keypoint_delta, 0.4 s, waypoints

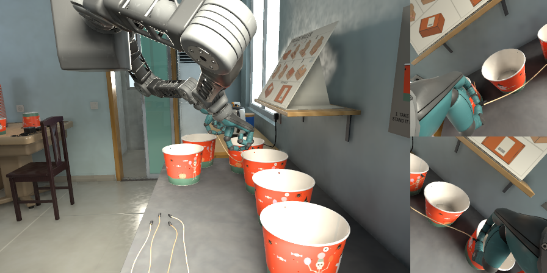R 106 244 856, 1 100 1, 97 -1 23, 0, tips 18 38 106, 19 55 108, 7 45 63, -10 43 56. L 43 245 1130, 0 100 0, -97 0 -22, 0, tips 18 -38 105, 19 -55 108, 7 -45 63, -10 -43 56. Base. Camera 453, -1 21 98, 100 2 0

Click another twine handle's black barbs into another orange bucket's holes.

R500500500t503520487i505481486r500500500 L501500501495499500503499502t502480487i504519486r500500500 B500500500
